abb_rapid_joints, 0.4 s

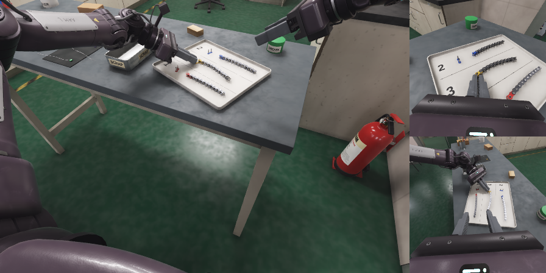R joints 97 16 -63 66 -71 18 -111, 597 102 1005, 14 78 -61, 99 -17 0, 40. L joints -62 131 28 62 15 51 -77, 698 336 841, 47 -68 -56, -82 -57 0, 3. Torso joints 501. Camera 126 34 1209, 59 27 -76, 41 -91 0
T_ROB_R: MoveAbsJ [97.3,15.7,-63.1,66.1,-71.3,17.7,-111.0], vmax, fine, tool0;
T_ROB_R: g_MoveTo 40.4;
T_ROB_L: MoveAbsJ [-62.3,131.1,28.1,62.4,15.3,51.1,-76.7], vmax, fine, tool0;
T_ROB_L: g_MoveTo 2.5;
Set_torso [501.3];

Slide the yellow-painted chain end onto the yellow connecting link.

T_ROB_L: MoveAbsJ [-62.4,131.0,28.1,62.4,15.3,51.1,-76.7], vmax, fine, tool0;
T_ROB_L: g_MoveTo 12.5;
